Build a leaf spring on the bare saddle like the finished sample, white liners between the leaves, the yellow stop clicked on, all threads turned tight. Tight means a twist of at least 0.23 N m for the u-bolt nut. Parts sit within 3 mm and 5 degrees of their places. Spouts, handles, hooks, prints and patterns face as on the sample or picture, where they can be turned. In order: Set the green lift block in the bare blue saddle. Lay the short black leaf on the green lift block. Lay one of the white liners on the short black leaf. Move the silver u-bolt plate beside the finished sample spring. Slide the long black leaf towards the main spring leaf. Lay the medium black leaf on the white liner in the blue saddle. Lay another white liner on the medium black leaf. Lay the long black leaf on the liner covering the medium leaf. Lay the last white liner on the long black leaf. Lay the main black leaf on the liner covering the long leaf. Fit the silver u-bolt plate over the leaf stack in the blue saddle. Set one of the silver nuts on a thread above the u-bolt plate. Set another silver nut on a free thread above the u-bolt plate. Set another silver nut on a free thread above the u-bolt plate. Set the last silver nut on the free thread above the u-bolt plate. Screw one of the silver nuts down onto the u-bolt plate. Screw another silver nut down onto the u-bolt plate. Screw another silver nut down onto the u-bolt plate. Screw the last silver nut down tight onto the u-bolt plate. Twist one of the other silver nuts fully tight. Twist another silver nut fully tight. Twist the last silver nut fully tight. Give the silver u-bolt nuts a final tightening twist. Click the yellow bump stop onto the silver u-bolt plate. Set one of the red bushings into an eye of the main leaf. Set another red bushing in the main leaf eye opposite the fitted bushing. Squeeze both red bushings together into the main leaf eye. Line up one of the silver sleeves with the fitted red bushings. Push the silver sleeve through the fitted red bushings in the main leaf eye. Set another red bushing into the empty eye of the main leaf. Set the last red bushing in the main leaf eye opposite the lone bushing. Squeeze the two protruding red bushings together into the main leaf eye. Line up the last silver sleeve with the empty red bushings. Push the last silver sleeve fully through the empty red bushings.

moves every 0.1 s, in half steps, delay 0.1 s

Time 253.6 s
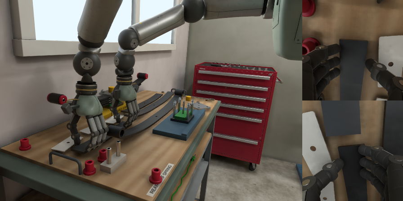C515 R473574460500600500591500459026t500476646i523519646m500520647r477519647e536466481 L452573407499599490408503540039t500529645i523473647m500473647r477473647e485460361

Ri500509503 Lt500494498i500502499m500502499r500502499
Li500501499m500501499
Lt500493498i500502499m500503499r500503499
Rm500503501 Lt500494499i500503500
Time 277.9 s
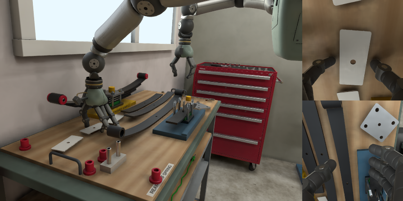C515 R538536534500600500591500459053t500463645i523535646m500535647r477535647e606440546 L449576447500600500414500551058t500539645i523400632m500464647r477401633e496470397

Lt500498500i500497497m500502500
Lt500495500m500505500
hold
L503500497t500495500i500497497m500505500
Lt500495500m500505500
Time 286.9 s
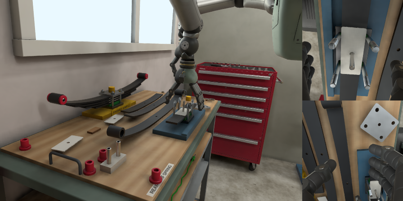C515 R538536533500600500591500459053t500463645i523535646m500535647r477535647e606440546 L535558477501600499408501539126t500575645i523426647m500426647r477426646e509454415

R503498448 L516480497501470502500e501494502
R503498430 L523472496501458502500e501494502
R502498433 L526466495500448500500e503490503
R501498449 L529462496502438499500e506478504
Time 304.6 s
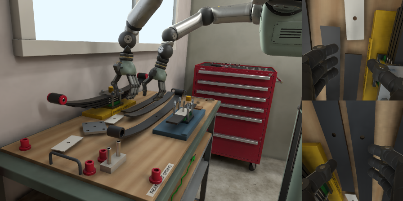C515 R499564530473596490587520455051t500465645i523534647m500533647r477533647e572460577 L471555492498599488409503541049t500534645i523468647m500467647r477468646e509450443

hold
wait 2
R504498500
R503498503
Re496492495
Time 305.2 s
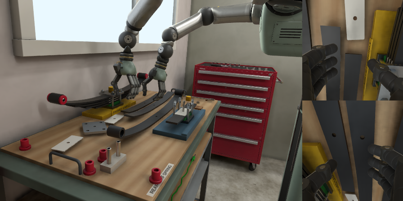C515 R499564530473596490587520455051t500465645i523534647m500533647r477533647e572460577 L471555492498599488409503541050t500534645i523467647m500467646r477467646e509450443

hold
hold
hold
R495508502500498500500
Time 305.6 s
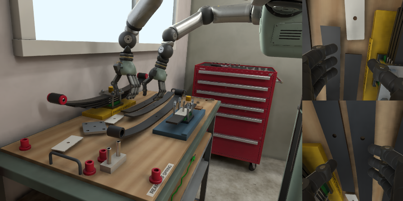C515 R499564531473596490587520455051t500465645i523534647m500533647r477533647e572459577 L471555492498599488409503541050t500534645i523467647m500467646r477467646e509450443

R485518507
R483524506
R485526505498500501500
R493524503
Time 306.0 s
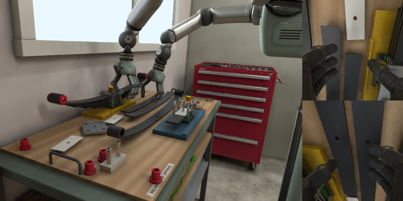C515 R496569532473596490587520456051t500465645i523534647m500533647r477533647e570463574 L471556492498599488409503541050t500534645i523467647m500467646r477467646e509450443

R498520501
R502514499
R504514498
hold
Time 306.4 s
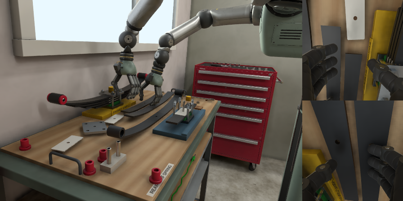C515 R495572532473596489587520456051t500465645i523532645m500533647r477533647e570465574 L471555492498599488409503541050t500534645i523467647m500467646r477467646e509450443

R503512501i500502502
R504512500i500503503
R506512499
R508510499i500505504
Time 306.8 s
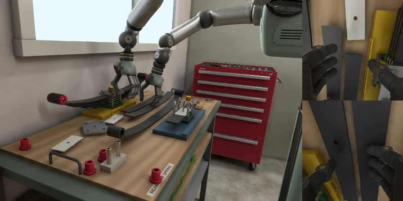C515 R496572532474596489588519456051t500465645i523530645m500533647r477533647e570465574 L471555491498599488409503541050t500534645i523467647m500467646r477467646e509451443

R508510499i500507504
R508510499i500509504
R510512498i500511504
R510512498i500513503
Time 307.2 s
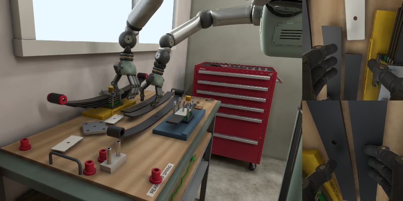C515 R496572531473596489587520456051t500465645i523526646m500533647r477533647e570465574 L471555492498599488409503541050t500534645i523467647m500467646r477467646e509451443

R512512497i500515503
R512512497i500517503
R514510496i500519503
R515510495i500521503 L502498499
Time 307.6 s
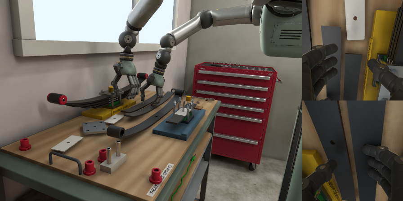C515 R497572531473596490587520456051t500465645i523525646m500533647r477533647e570465575 L471556492498599488409503541050t500534645i523467647m500467646r477467646e509451443

R515510495i500523503
R519510494i500524503
R523512492i500526503
R526512490i500528502
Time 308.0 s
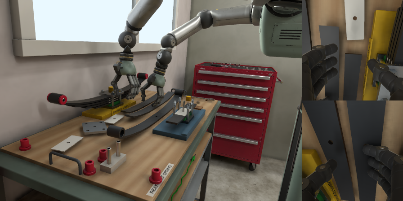C515 R498572531472596490587521456051t500465645i523525646m500533647r477533647e571464576 L471556492498599488409503541050t500534645i523467647m500467646r477467646e509450443

R526512490i500530502
R525512491i500531502
R518510492i500532501
R515504493i500532501
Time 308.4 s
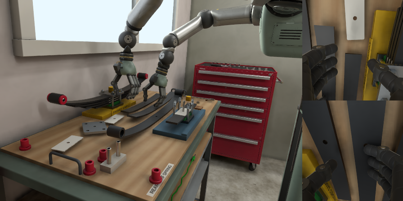C515 R501572529472596490587521456051t500465645i523528646m500533647r477533647e572464576 L471555492498599488409503541050t500534645i523467647m500467646r477467646e509450443

R511494495i500531501
R510478498i500528500
R506466499i500521499
R502466499i500496500
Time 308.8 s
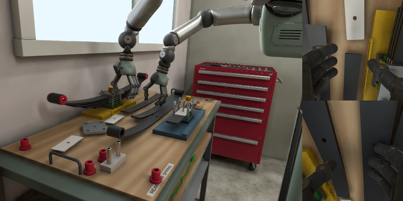C515 R502568529473596490588520456051t500465645i523555648m500533647r477533647e573462578 L471556492498599488409503541050t500534645i523467647m500467646r477467646e509450443

R501476497i500480500
R500488500i500478500
Ri500485499
Ri500492499
